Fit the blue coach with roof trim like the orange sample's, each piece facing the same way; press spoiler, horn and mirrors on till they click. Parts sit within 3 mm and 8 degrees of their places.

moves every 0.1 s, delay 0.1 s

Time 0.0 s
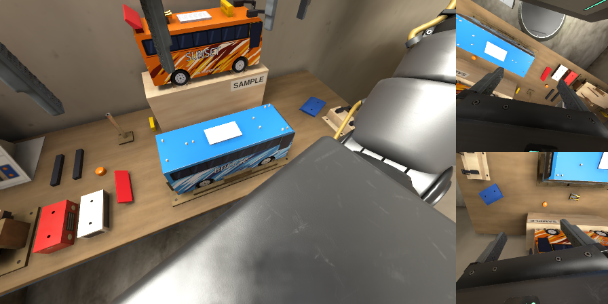C556 R536542379500600500420500439110e574474328 L469529293500600500421500439110e435462232

hold
R500498500 L500498500
R500493500e500493500 L500493500e500493500
R500486500e500486500 L500486500e499486500
R500479499e500479500 L500479499e499479500
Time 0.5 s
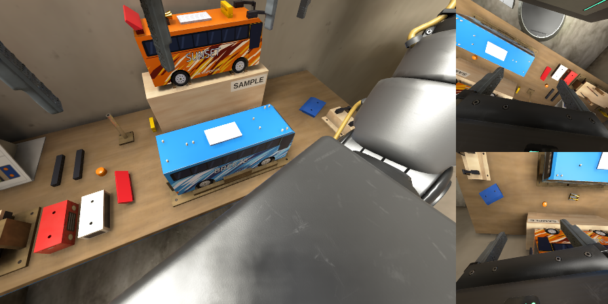C556 R536542379500600500420500439110e574475328 L469528293500600500421500439110e435463232

R500475499e499477499 L500475499e502477499
R500471500e497474498 L500471500e504475497
R500473500e498475499 L500474500e503476499
R500477500e500477500 L500477500e500477500
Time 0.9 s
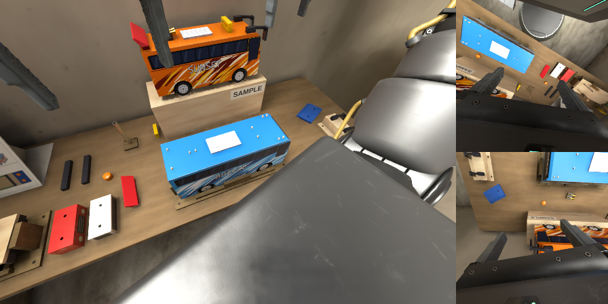C556 R536540379500600500420500439110e574475327 L469527293500600500421500439110e436463231

R500479500e501478501 L500479500e499478501
R500477500e500477500 L500477500e500477500
R500476500e500477500 L500477500e500477500
R499476499e499477500 L500477499e500477499
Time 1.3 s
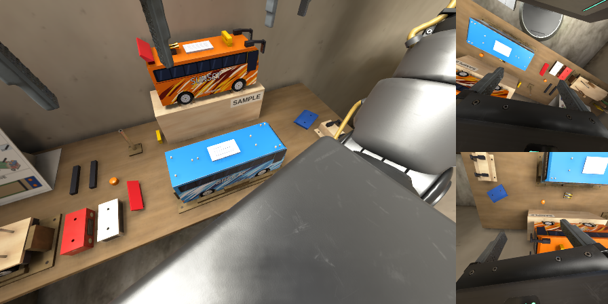C556 R536540379500600500420500439110e574475327 L469527293500600500421500439110e436463231

R499478499e500478500 L500478499e499478500
R500478500e500478500 L499478500e500478500
R500479500e501479500 L499479500e499479501
R500479500e501479500 L500479500e499478501
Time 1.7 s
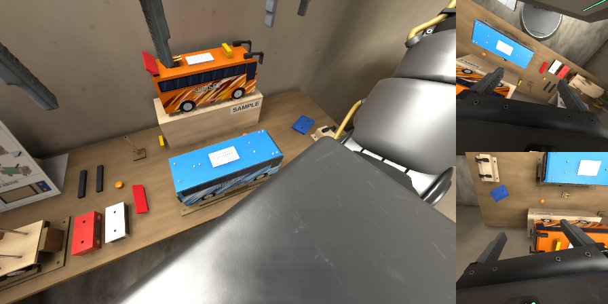C555 R536540379500600500420500439110e574475327 L469527293500600500421500439110e436463231

R500483500e503480502 L500483500e497479502
R500489500e504485503 L500488500e496484503
hold
R500499500 L500499500
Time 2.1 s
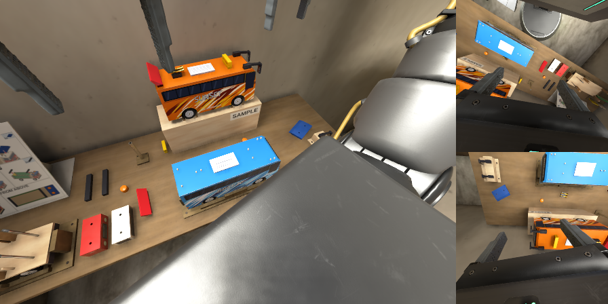C555 R536542379500600500420500439110e574475328 L469529293500600500421500439110e435462232

hold
hold
hold
hold
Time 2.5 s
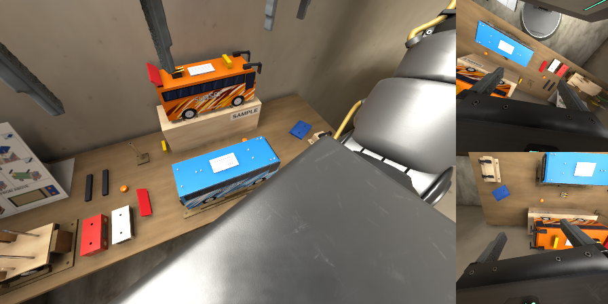C556 R536542379500600500420500439110e574474328 L469529293500600500421500439110e435462232

B499500495
B496500484
B491500468
R503499498 B487501453
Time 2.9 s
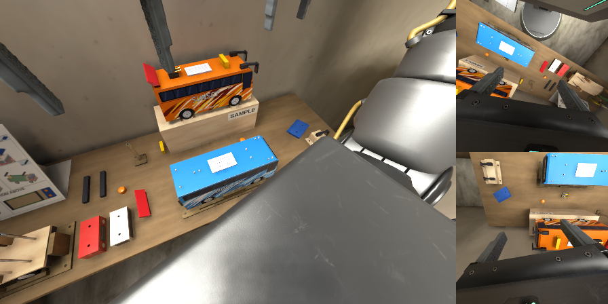C556 R536542379500600500420500439110e574474328 L469529293500600500421500439110e435462231

R505499497 L505499498 B484501440
R505499498 B481501431
B479501426
B479501423
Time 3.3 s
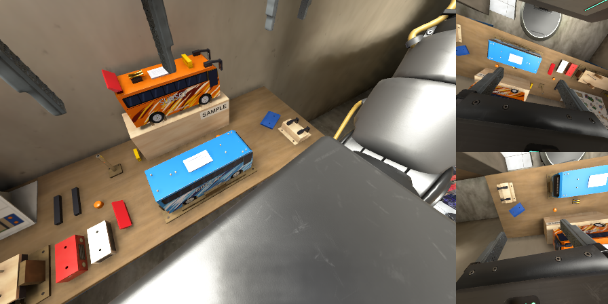C556 R536542379500600500420500439110e571474330 L469529293500600500421500439110e434462231

B479502423
B481501428
B482501436
B486501448
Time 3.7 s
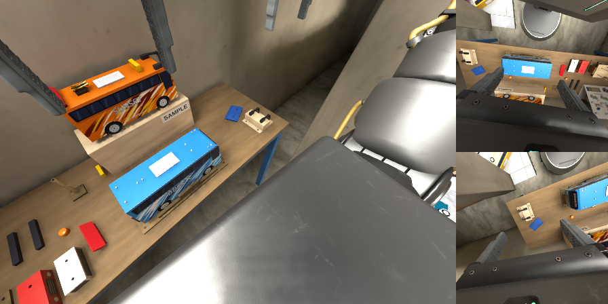C555 R536542379500600500420500439110e572474330 L469529293500600500421500439110e434462232

R497500500 L497500500 B489501460
B493500475
R496500501
R496500501 L497500500
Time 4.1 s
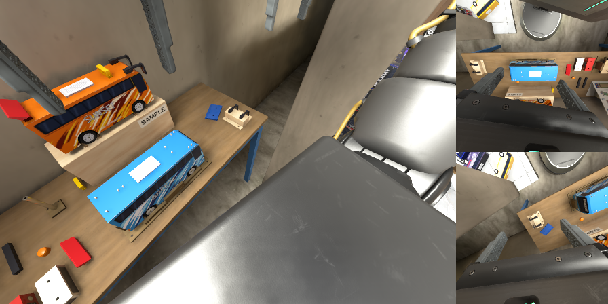C555 R536542379500600500420500439110e574474328 L469529293500600500421500439110e434462232

hold
hold
hold
hold
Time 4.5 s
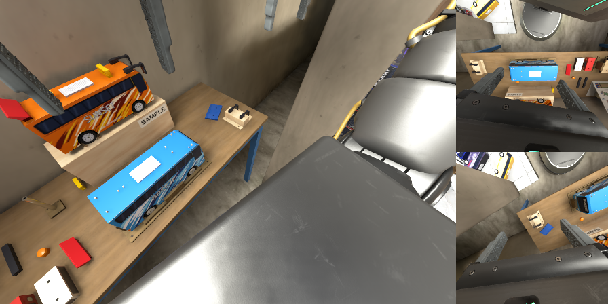C556 R536542379500600500420500439110e575474328 L469529293500600500421500439110e435462232

hold
hold
hold
hold
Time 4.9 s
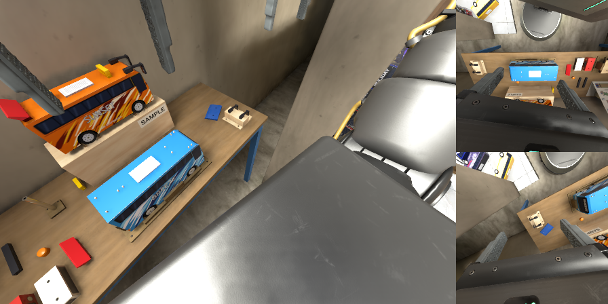C556 R536542379500600500420500439110e574474328 L469529293500600500421500439110e435462232

hold
L497503500500498500500
L492508500500494500500
L481520500500485500500
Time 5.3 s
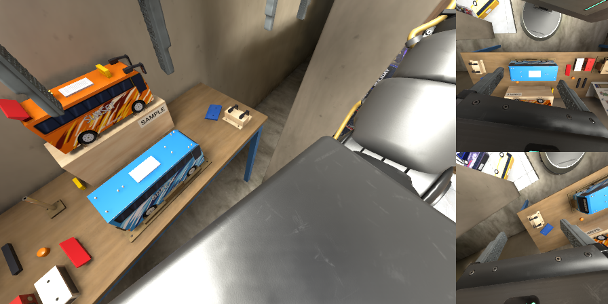C555 R536542379500600500420500439110e574474328 L468529293500600500422500437110e434462232

L471531500500476500500
L462540500500465500500
L460542499500458500500
L462540497500454500500
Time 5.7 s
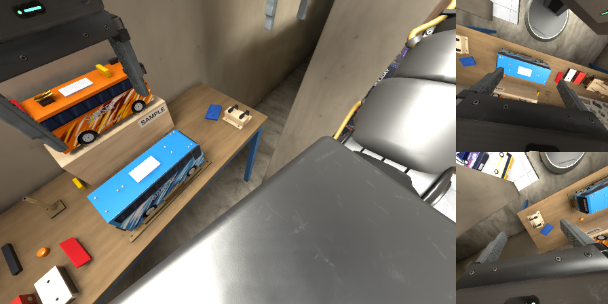C556 R536542379500600500420500439110e575474328 L456542293500600500451500413110e421467237

L466536496500453500500
L468534496500453500500
L470533495500453500500
L471532495500453500500e471520502
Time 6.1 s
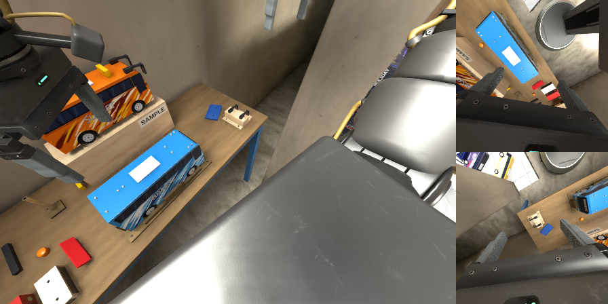C555 R536542379500600500420500439110e574474328 L443557291500600500514500401110e403477242

L472530494500453501500
L473529494500452501500
L475528493500453500500
L475528493500453500500
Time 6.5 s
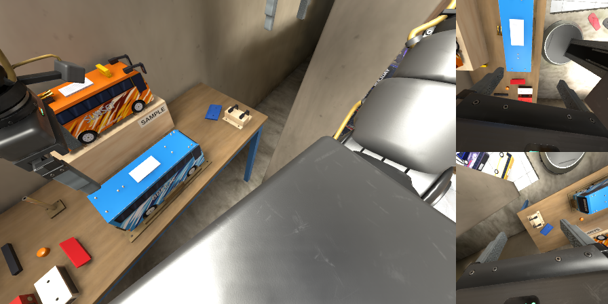C555 R536542379500600500420500439110e574474328 L432570289500600500572500430110e392485242

L475528492500453500500
L476527492500453500500e479519496
L476527491500453500500e480518494
L477527491500453501500
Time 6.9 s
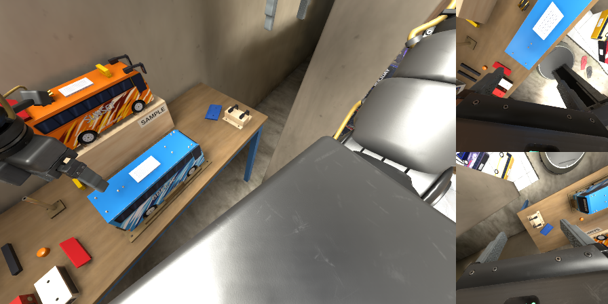C556 R536542379500600500420500439110e575474328 L422581286501600500599499488110e382494241

L477527490500452501500
L477527490500453500500
L476528489500453500500
L477528488500454500500e482521490
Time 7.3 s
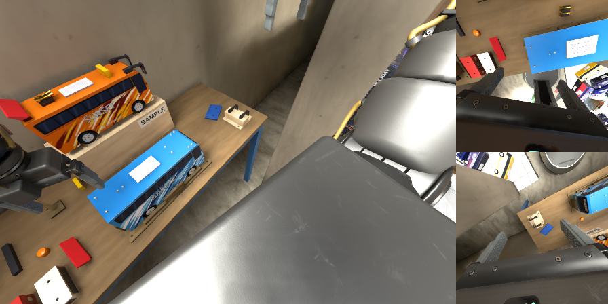C556 R536542379500600500420500439110e574474328 L412592282500600500586500552110e374503239

L477529487500453500500e483520488
L477529487500453500500
L476530486500453500500
L475531485500453500500
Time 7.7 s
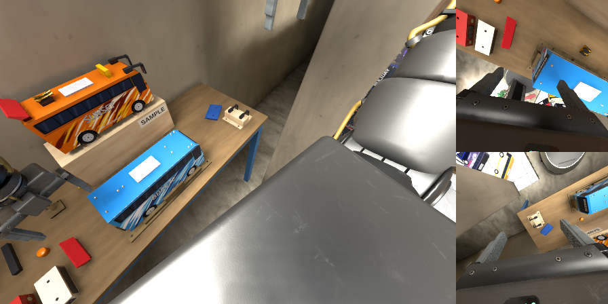C555 R536542379500600500420500439110e574474328 L403604277500600500536500593110e366511234

L475533484500453500500
L474536482500453501500e484526482
L474538481500454501500e485527481
L474541479500455500500e484531476
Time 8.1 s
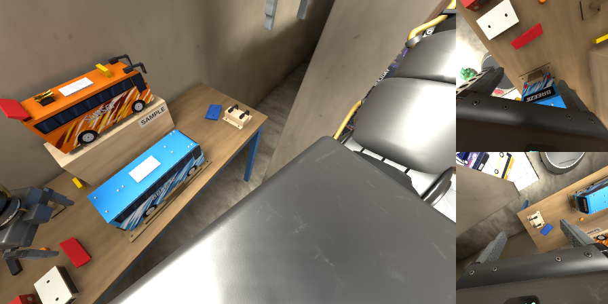C555 R536542379500600500420500439110e575474328 L392618270500600500472500596110e359523227

L473543478500457500500e486534476
L476542480500464500500
L482537485500473500500
L490530491500483500500
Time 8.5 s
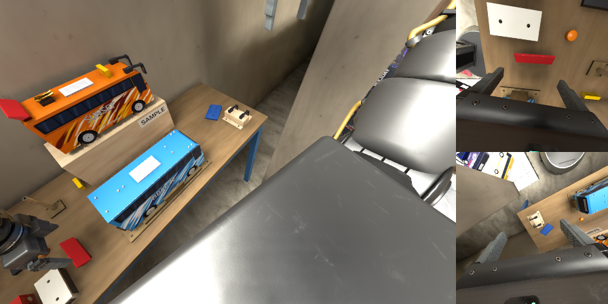C555 R536542379500600500420500439110e575474328 L383635262500600500425500567110e353536218

L496522496500491501500
L500513499
L501506500
hold
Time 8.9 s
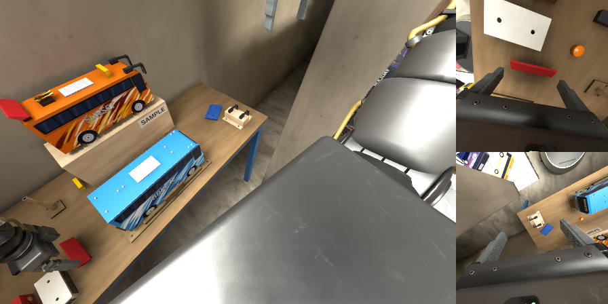C556 R536542379500600500420500439110e574474328 L381643260500600500418500557110e352543216

hold
L500500500
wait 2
L499501500
L499502500
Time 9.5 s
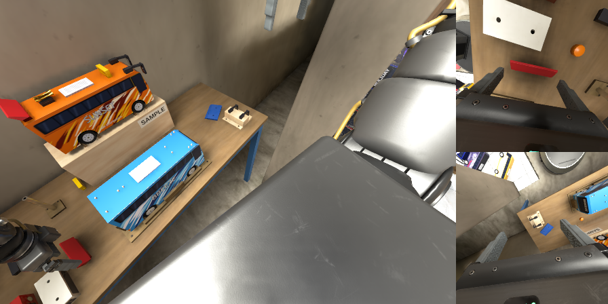C556 R536542379500600500420500439110e574474328 L381643261500600500418500557110e352544217

L499506500501500499500
L499508501
L499510500
L499509500
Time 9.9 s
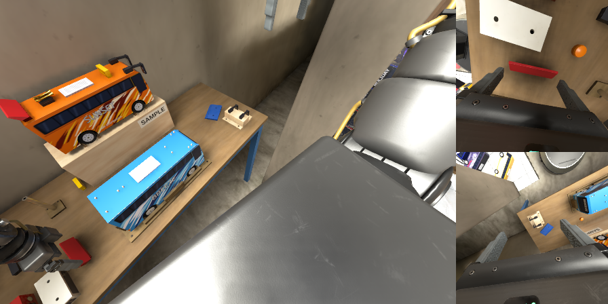C555 R536542379500600500420500439110e574474328 L380645261500600500418500557110e352545216

L500506500
L500503500
hold
hold
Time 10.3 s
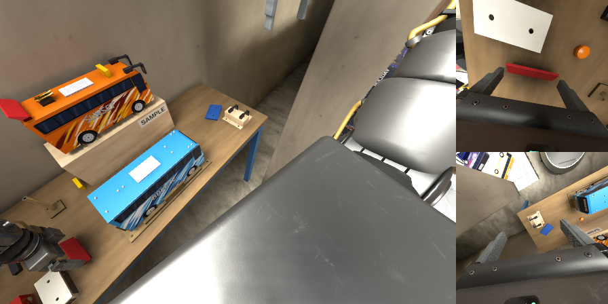C556 R536542379500600500420500439110e575474328 L380648261500600501418500557110e352547216

hold
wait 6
L501501501499499500500
L501502501
L501503501
